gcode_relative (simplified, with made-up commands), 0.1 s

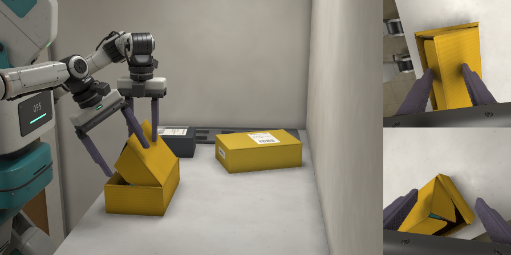R 462 -168 964, 43 15 -89, -61 -68 -41, 110. L 459 1 969, -1 0 -100, 100 1 -1, 55. Base. Camera 856 -1391 1411, -17 94 -28, 98 18 -1

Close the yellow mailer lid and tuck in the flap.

T1 G91 G1 X-0.6 Y5.0 Z1.5 A-2.0 B4.5 C7.2 S110.1
T2 G91 G1 X-3.6 Y0.9 Z-4.0 A0.1 B-3.0 C0.0 S54.8
